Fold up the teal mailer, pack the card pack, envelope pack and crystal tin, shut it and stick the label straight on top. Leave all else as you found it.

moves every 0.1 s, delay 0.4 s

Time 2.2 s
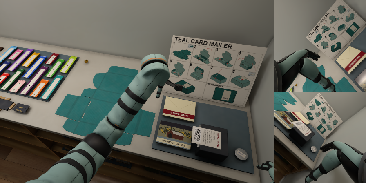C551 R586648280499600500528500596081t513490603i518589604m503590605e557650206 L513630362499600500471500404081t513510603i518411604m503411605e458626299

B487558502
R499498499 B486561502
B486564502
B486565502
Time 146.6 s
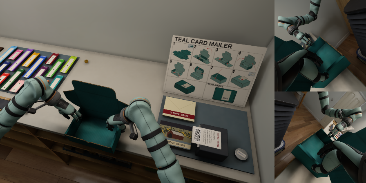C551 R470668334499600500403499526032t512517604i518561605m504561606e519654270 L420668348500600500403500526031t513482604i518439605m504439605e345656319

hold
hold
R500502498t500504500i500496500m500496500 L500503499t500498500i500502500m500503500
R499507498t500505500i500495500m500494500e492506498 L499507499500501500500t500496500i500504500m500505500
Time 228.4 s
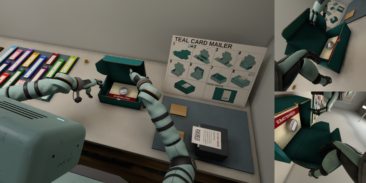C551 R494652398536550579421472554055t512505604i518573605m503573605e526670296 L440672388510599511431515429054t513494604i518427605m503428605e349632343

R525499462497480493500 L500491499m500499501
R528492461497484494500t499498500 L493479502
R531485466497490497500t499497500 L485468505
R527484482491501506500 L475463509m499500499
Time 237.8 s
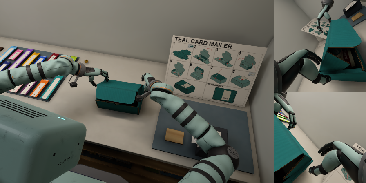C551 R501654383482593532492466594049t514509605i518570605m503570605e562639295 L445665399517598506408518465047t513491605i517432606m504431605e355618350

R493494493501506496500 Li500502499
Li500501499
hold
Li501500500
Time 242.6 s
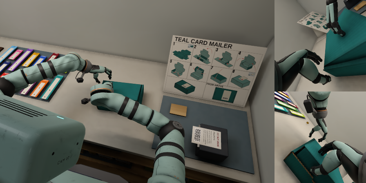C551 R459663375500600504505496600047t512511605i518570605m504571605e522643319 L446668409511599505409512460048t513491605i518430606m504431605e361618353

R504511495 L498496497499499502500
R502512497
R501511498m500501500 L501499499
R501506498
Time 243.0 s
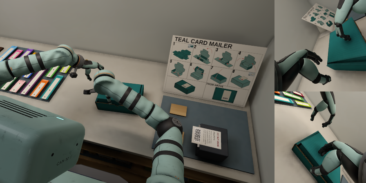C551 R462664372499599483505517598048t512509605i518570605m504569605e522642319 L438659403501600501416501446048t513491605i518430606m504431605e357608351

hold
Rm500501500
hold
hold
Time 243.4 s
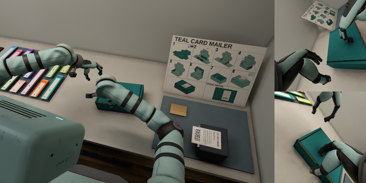C551 R462669371499598483505517598047t512509605i518570605m504568605e522645318 L438659403500600500416500446048t513491605i518430606m504431605e357608351

Ri499500501
L502498498
hold
L502498498
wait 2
Ri500500499
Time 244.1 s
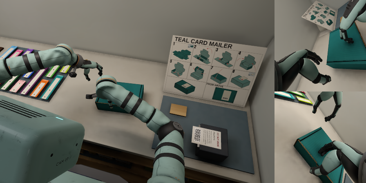C551 R462670371499599483505517598048t512509605i518570606m504570605e523645318 L438659403500600500416500446048t513491605i518430606m504431605e357608351

R501497498t500506500i500497499m500495500 L501495499t500495500i500505500m500505500
R501490498t500511500i500491499m500489500 L501489499t500489500i500511500m500511500
R508480496499497500500t500501500i500497500m500497500 L505484498498498502500t500488500i500512500m500512500
R521471490498491500500t501505499i500496500m500499500 L512484498494496507500t500489500i500513500m500512500
R535468484497485499500t500501500m500498500 L519488497491494511500t500491500i500507500m500505500
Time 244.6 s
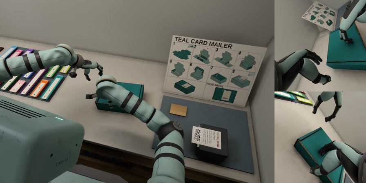C551 R462670371499599483505517598048t512509605i518570605m504570605e523645318 L438659403500600500416500446048t513491605i518430606m504431605e357607351

R546469480496480499500t500504500i500495500m500495500 L523497497490492514500t500496500i500505500m500505500
R553474477495477499500t500503500i500495500e544492484 L519501497492493512500m500501500
R555480475495476499500t500501500i500498500m500499500e543497478 L509500498496497506500t500496499i500505499m500503500
R555487474495474498500t500504500i500498500m500499500e540500473 Lt499498500i500501500m500501500
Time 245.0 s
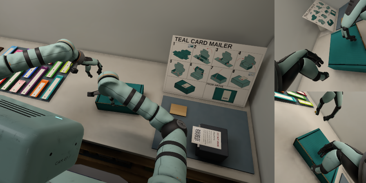C551 R468660368501598481496519598036t513516604i518564605m504564605e532640317 L441653402493600494418491443021t513478605i518444606m504444605e365602354

R556493474494474497500t500501500m500499500e537502469 L499498498500500500500
R558497473494474496500t500502500e534502467
R559499473495473496500t500506498i500496499m500497499e531501466 Li500499500
R559501473496473496500t500502500i500499500m500499500e528500466
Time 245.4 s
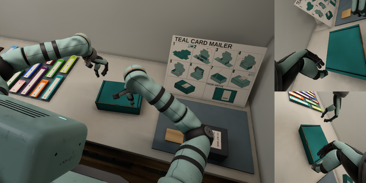C551 R492651357510597477463524589028t513519604i518559605m504560605e551638307 L447654401480597483426474439013t513474604i518449605m504447605e374600357

R559503474496474495500t500499500e527496464
R558506474496474495500i500502501e526491462
R556509473497474495500e523489460 L499498499
R547510476497478495500e518490466
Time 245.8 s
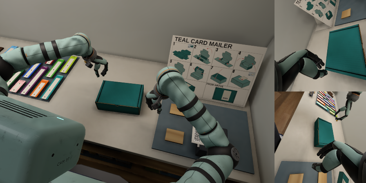C551 R514650346522595478435531569024t513521604i518557605m504558605e562639295 L447654401480597483426474438013t512474605i518448606m504448605e374600357

R534507483498485496500e511491477
R519503491498491498500e506493488
R507500496e502495497
hold
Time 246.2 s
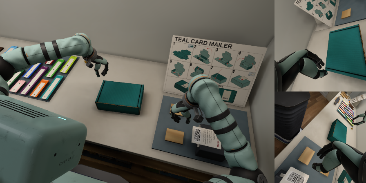C551 R542654333537592487414539534025t513521604i518558606m504558605e574635273 L447653401480597483426474438013t512474605i518448606m504448605e374600357

R499499499500500499500
hold
hold
hold
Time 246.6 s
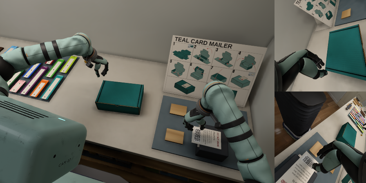C551 R550656329540591489412542523025t513521604i518558606m504558605e576633269 L447654401480597483426474439013t512474605i518448606m504448605e375600357

L498498499
L497499499
L498499499
hold
hold
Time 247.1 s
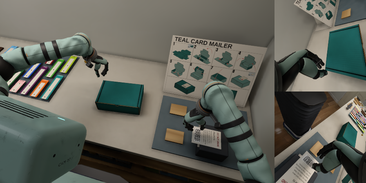C551 R550656329541591489412542523025t513521604i518558606m504558605e576633269 L447653401480597483426474439013t512474605i518448606m504448605e374600357

R499504499
R499512499
R498520499
R497526499
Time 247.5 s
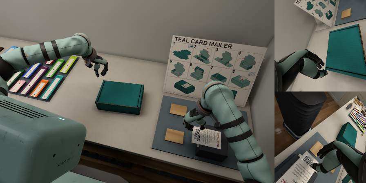C551 R550656329541591489412542523025t513521604i518558606m504558605e576633269 L447654401480597483426474438013t512474605i518448606m504448605e374600357

R498523499
R501516498e493518497
R508507496e496511496
R513501496
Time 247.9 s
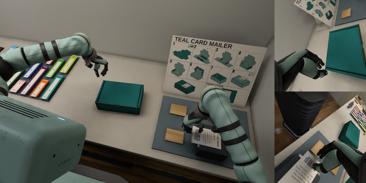C551 R549665329541591489412542523025t513521604i518558606m504558605e574641267 L447654401480597483426474439013t512474605i518448606m504448605e374600357

R509499497
hold
hold
Rt500500501
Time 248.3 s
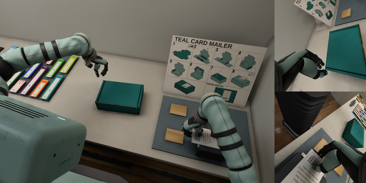C551 R553669329541591489412542523025t513521604i518558606m504558605e572645265 L447653401480597483426474438013t512474605i518448606m504448605e374600357

R499498499t500502500i500496499m500498500
R498497499t500505500i500494499m500495500
R498496500500500499500t500505500i500494500
R497496500500500498500t500505500m500495500
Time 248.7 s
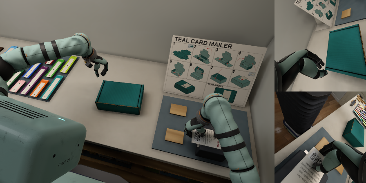C551 R553670328541591489412542523025t513521604i518558606m504558605e572645265 L447654401480597483426474439013t512474605i518448606m504448605e374600357

R496496500500500498500t500499500i500496500m500495500
R497495500i500495500m500495500
R497495499500500499500i500495500m500495500
R497495499500500498500i500495500m500495500
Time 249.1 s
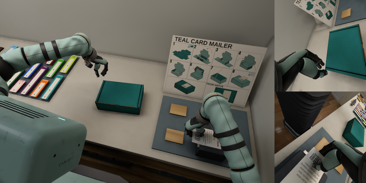C551 R553669328542590489413544523016t513525605i518552605m504553605e573644265 L447654401480597483426474439013t512474605i518448606m504448605e374600357

R498495499i500494500m500495500
R498496500499500499500i500495500m500495500
R498496500t500506499i500497498m500499499
R500494499t500503500i500497499m500498500
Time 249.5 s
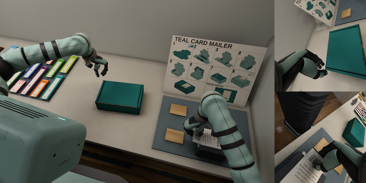C551 R552667329544589489414546523012t513523604i518547606m504547605e573642266 L447654401480597483426474439013t512474605i518448606m504448605e374600357

R502491498t500506500i500499500
R504485497
R507478497t500505500
R509472497t500505500
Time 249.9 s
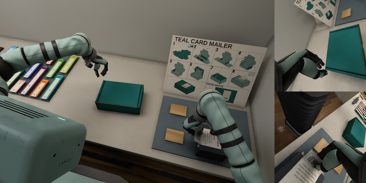C551 R552666329545588488414547522004t513526604i518542605m504543605e574640267 L447654401480597483426474439013t512474605i518448606m504448605e374600357

R509467497t500505500
R503466498500500499500t500505500
R496468500t500505500
R494475501500500499500t500504499i500497499m500499499
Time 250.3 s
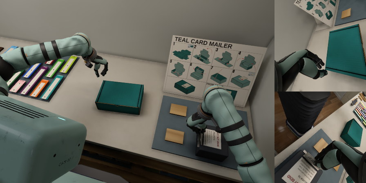C551 R555657328545588488414547522000t513531604i518542605m504542605e577632266 L447653401480597483426474439013t512474605i518448606m504448605e374600357

R494485500500500499500t501507497i500494498m500498499
R496493499t501508497i499494498m500497499
Rt501511496i499493497m500497498
Rt501507498i499495498m500498499
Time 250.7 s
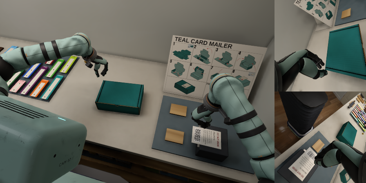C551 R555644328546588488415548522000t513534605i518542606m504542605e579620268 L447653401480597483426474438013t512474605i518448606m504448605e374600357

Rt501503499i500497499m500500499
R499499499500500499500t501502499i500498499
R496503500499500497500t500498499i500502500m500504500
R493507501499500495500t500491500i501512502m500510501
R490513502499500492500t500487500i501516501m500514500
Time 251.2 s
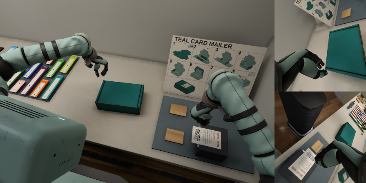C551 R554643328547588488415548522000t512535604i518542605m504540605e579619268 L447654401480597483426474439013t512474605i518448606m504448605e374600357

R487520502498500489500i500516501m500513501
R485522502497500488500t501493500i499512499
R486522502498500489500i499505498
R491525501499500492500i500501499
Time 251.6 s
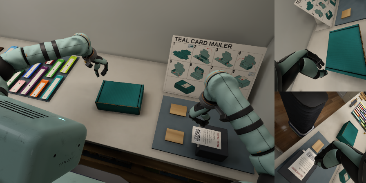C551 R552645329552585486418553521004t512530604i518545606m504547605e578620271 L447653401480597483426474438013t512474605i518448606m504448605e374600357

R496527499499500496500m500501500
R500524498e495524499
R502520498e495523497
R502514498
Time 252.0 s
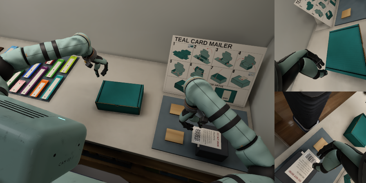C551 R547656330565574483429568519025t513521604i518558605m504557605e576624278 L447654401480597483426474439013t512474605i518448606m504448605e374600357

R502508498
R505503498
R508500497500500499500
R510498497
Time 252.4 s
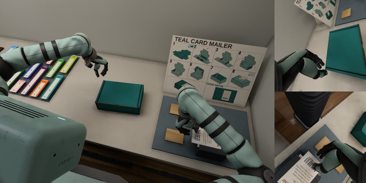C551 R548666330567572482430569518025t513520604i518558605m503558605e574631277 L447654401480597483426474439013t512474605i518448606m504448605e374600357

R510498497
hold
R501498498
hold
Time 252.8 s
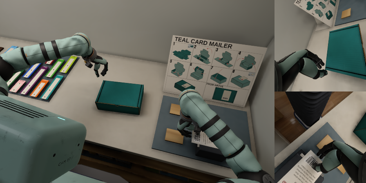C551 R550669329567572482430569518025t513520604i518558605m503558605e574633274 L447654401480597483426474439013t512474605i518448606m504448605e374600357

hold
hold
hold
R499497500t500504500i500495500m500495500
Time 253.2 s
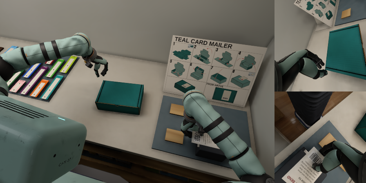C551 R553668328567572482431570518025t513520604i518558605m503558605e575633272 L447654401480597483426474439013t512474605i518448606m504448605e374600357

R498495500
R498495499i500494500m500494500
R498495499t500503501i500494500m500494500
R499495499t500503501i500494500m500494500
R499495499t500504500i500494500m500494500
R499495499t500506500i500494500m500494500
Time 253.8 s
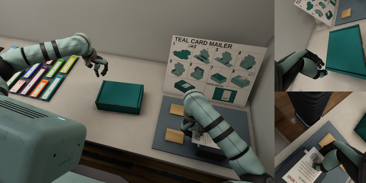C551 R553667329567572482431570518018t513523604i518554606m503554606e575632273 L447654401480597483426474439013t512474605i518448606m504448605e374600357

Rt500506500i500494500m500494500
R500496499t500506500
Rt499506499
Rt500503499i499497499m500498499
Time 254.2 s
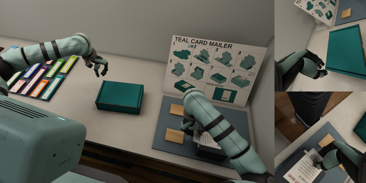C551 R552666328567572482431570518008t513527605i518547606m503547606e576630273 L447654401480597483426474439013t512474605i518448606m504448605e374600357

R499498500t500508497i499494498m500496498
Rt501512495i499491496m500495497
Rt501514494i499490496
R500498499t501514495m501495498
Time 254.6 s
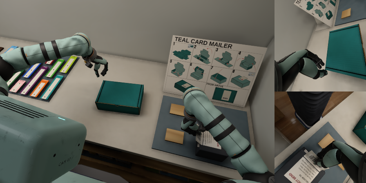C551 R553665328567572482431570518000t513532605i518543606m503543606e576630273 L447654401480597483426474439013t512474605i518448606m504448605e374600357

R501497499501500501500
R503495498501500502500
R506492497501500503500m500495497
R508490497501500504500e502501494
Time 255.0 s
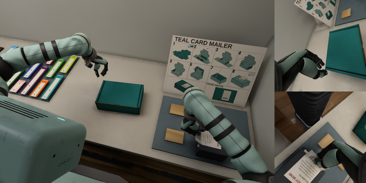C551 R553665329567572482431570518000t513533604i518542605m503542605e576630273 L447653401480597483426474439013t512474605i518448606m504448605e374600357

R509488497501499505500
R509487497501500504500
R509485497501500503500
R509484497500500503500
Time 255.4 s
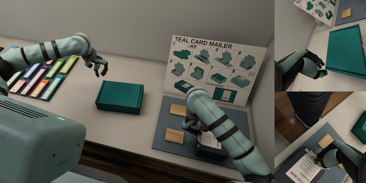C551 R554663328564575483428566519000t513533605i518541605m504542605e577629270 L447654401480597483426474439013t512474605i518448606m504448605e374600357

R509483497500500503500
R510482497501500502500
R511482496
R510481496500500501500
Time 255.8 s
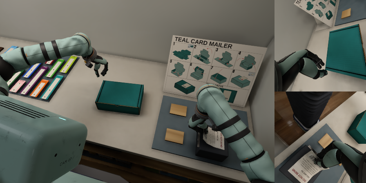C551 R559657327560579485424561520000t513533605i518541605m503541605e578626267 L447653401480597483426474438013t512474605i518448606m504448605e374600357

R507478497
R503477498
R494476500500500498500
R487477502499500497500
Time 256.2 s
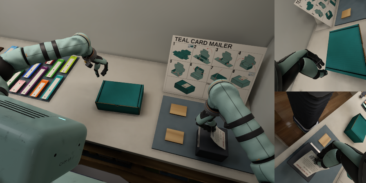C551 R563650326557581485422559521000t513533605i518541605m503541605e580620264 L447654401480597483426474439013t512474605i518448606m504448605e374600357

R488484502499500497500
R492491501
hold
R499498499
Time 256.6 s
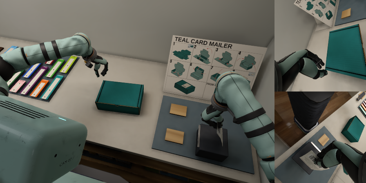C551 R563640326558580485422560520000t513533605i518541605m503541605e580611266 L447653401480597483426474438013t512474605i518448606m504448605e374600357

hold
hold
R489500504500495499500e497499511
R476501510499488499500e494496521
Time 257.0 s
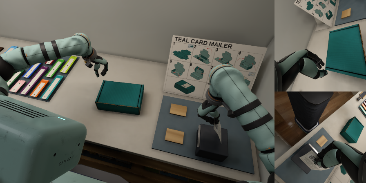C551 R561637326560579484424561520000t513533605i518541605m503541605e580609268 L447654401480597483426474439013t512474605i518448606m504448605e374600357

R461503517498480499500t502515494m500497498e489498534
R450505523498474498500e483499545
R445504526498471498500e478500549
R444502526498470498500e472497550
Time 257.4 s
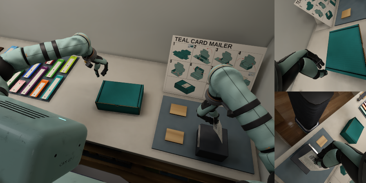C551 R558638328561578488423562515000t513533605i518541605m503541605e579608272 L447653401480597483426474438013t512474605i518448606m504448605e374600357

R444500526499470498500
R444499525499470498500e463499546
R445499525500469498500e460499542
R445499526500469498500e458498538
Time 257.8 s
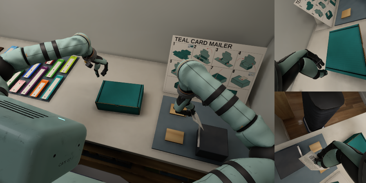C551 R536640340564576510426564481000t513533604i518541605m503542605e570607293 L447654401480597483426474439013t512474605i518448606m504448605e374600357

R446500526500470497500
R446502526501470497500e453507530
R446505526502470498500e454511524 L501498499
R449508525503470498500e454519520 L504499498
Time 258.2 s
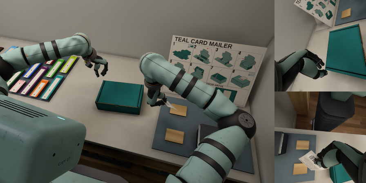C551 R512641354556574536445566449000t513533604i518541605m503542605e553605312 L447654401480597483426474439013t512474605i518448606m504448605e374600357

R456512522507474498500e462531513 L515502497
R465518519513479498500 L526505496
R479524514522485499500 L530505496
R491527509528491501500 L527504495
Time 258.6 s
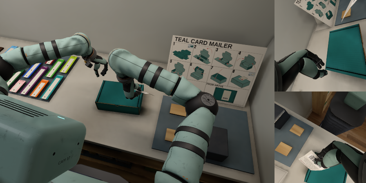C551 R488643368538572558476569431000t513533604i518541605m503542605e533609324 L447654401480597483426474439013t512474605i518448606m504448605e375600357

R498524504528496503500 L517502496
R501520501526498503500
R501512500517499502500
R501504499507500501500
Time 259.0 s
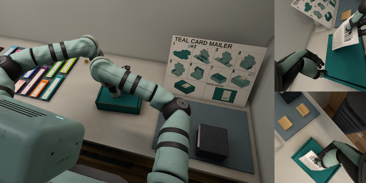C551 R474652377521553582498584446000t513533604i518541605m503542605e525630323 L457656400480596483426474439013t512474605i518448606m504448605e384602359

L500499499
R501500499
Re499504498
hold
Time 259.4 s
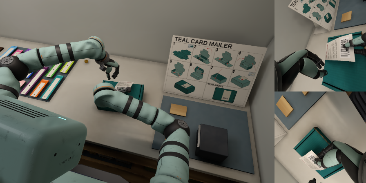C551 R474658379518527595497596473000t513533604i518541605m503542605e528643318 L460657399480597483426474438013t512474605i518448606m504448605e385602359

hold
hold
hold
hold
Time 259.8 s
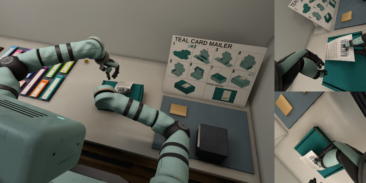C551 R474659379518526595497596474000t513533604i518541605m503542605e527644317 L460657399480597483426474438013t512474605i518448606m504448605e386602359

R501498498 L501499499
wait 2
R500498499 L500498498
hold
R500499498 L503499498
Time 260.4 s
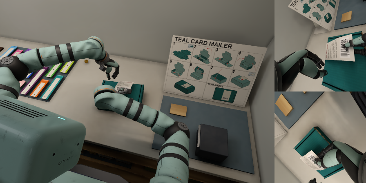C551 R474658379518526595497596474000t513533604i518541605m503542605e528644317 L460657400480597483426474439013t512474605i518448606m504448605e386602359

R500502498 L509501496
R500505497500500501500t501514495 L517504494
R499508495500500502500 L526507491
R499509495500500502500 L527509491
R500507496499500501500 L521511492
